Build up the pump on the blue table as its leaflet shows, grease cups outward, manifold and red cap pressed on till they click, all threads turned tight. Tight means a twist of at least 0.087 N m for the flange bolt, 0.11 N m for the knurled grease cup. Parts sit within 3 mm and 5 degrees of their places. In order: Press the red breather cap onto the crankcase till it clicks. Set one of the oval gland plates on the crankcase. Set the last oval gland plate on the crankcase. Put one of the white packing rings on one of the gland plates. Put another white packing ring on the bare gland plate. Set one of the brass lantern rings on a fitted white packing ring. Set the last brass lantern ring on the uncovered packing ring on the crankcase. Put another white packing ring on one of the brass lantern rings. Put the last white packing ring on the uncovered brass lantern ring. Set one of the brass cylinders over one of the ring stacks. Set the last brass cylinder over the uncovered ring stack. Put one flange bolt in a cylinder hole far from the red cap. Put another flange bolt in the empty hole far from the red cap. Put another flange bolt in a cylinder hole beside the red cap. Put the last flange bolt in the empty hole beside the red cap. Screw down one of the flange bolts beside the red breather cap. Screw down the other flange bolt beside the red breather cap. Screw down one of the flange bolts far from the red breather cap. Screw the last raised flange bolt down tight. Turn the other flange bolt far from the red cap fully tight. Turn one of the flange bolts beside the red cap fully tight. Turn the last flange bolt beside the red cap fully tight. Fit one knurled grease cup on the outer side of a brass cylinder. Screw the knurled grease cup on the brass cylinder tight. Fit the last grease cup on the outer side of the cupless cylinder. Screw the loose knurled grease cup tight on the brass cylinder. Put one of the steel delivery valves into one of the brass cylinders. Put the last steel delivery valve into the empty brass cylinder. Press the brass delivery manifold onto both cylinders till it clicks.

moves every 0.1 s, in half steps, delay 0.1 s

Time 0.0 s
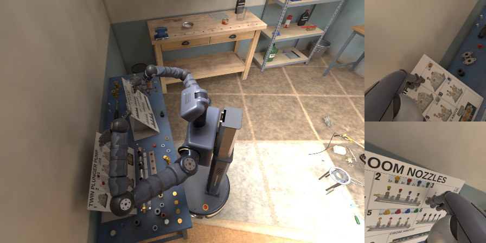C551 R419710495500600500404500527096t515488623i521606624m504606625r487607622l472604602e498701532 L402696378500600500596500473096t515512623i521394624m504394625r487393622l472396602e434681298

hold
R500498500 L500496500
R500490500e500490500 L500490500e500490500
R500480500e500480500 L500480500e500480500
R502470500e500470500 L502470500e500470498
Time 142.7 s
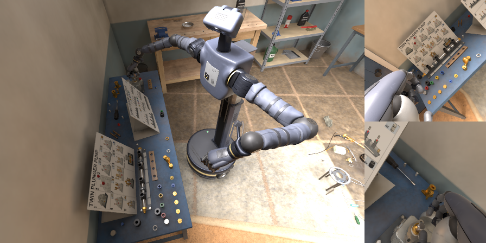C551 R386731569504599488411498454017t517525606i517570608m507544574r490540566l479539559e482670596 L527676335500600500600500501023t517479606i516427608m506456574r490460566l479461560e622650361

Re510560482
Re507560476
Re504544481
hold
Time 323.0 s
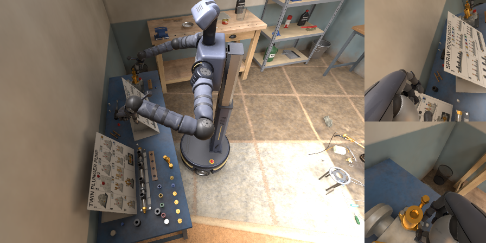C551 R389734589482596477459514590006t515531624i516562626m506544575r490540566l479539560e482679610 L426676400500600500580500440023t517479606i516427608m506456574r490460566l479461560e516650363

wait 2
R500512500
R502522500500498502500
R502518500
R500506502
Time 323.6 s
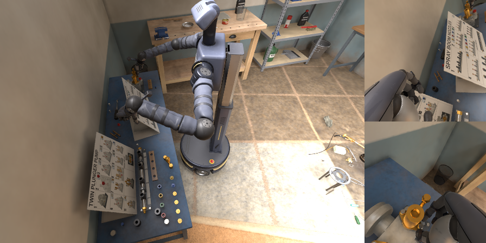C551 R389737589482596477458513590006t515531624i516562626m506544575r490540566l479539560e483680610 L426676400500600500580500440023t517479606i516427608m506456574r490460566l479461560e516650363

hold
hold
R503500485e496494499
R506500470
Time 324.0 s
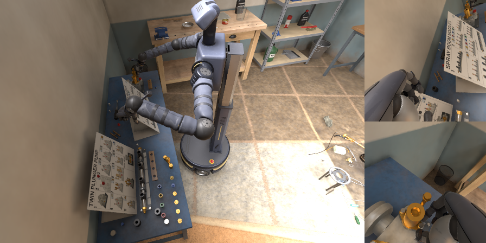C551 R389737588481596477459513590006t515531624i516562626m506544575r490540566l479539560e482680610 L426676400500600500580500440023t517479606i516427608m506456574r490460566l479461560e516650363

R512498471
R520500479i500496499
R522502499i501491498
R516502517i501487497
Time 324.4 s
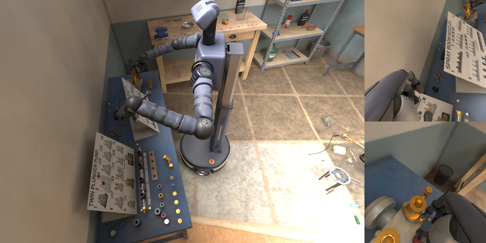C551 R392737586481596478459513590010t515531624i515569627m506544575r490540566l479539560e484680611 L425676401500600500580500440023t517479606i516427608m506456574r490460566l479461560e516650363

R494500522i501488497
R473500516i500494499
R476500493i500501501
R493500475i500503501
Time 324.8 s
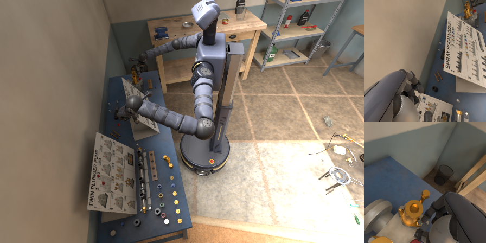C551 R389737588482596477459513590006t515531624i516560625m506544575r490540566l479539560e482680610 L426676400500600500580500440023t517479606i516427608m506456574r490460566l479461560e517650363

R512500469i500502500
R524500477
R524502499i500493499
R520504518i501487498
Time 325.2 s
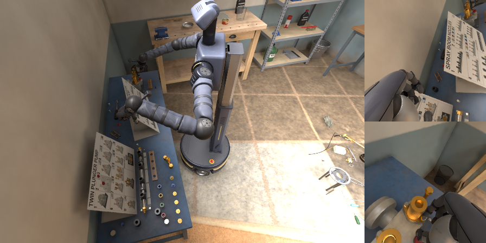C551 R392737586481596478459513590011t515532624i515571627m506544575r490540566l479539560e484680611 L425676400500600500580500440023t517479606i516427608m506456574r490460566l479461560e516650363

R494500522i501487498
R473500516i501494499e483492489
R476500493i500501500e478492484
R495500475
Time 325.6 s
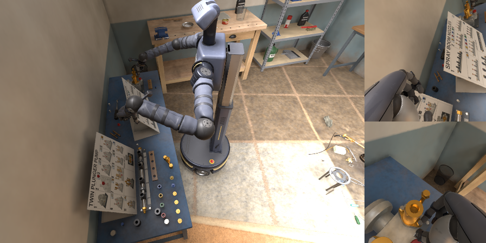C551 R389737588482596477459513590006t515531624i516561625m506544575r490540566l479539560e482679610 L426676400500600500580500440023t517479606i516427608m506456574r490460566l479461560e516650363

R512498471i500502500
R522500479
R525502501i500492499
R520504518i501487498
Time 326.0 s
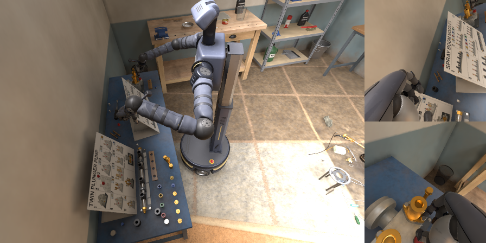C551 R392736586481596478459513590010t515532624i515571627m506544575r490540566l479539560e484680611 L425676400500600500580500440023t517479606i516427608m506456574r490460566l479461560e516650363

R494502522i501487498
R473500516i501494499
R476500493i500501500
R495500475
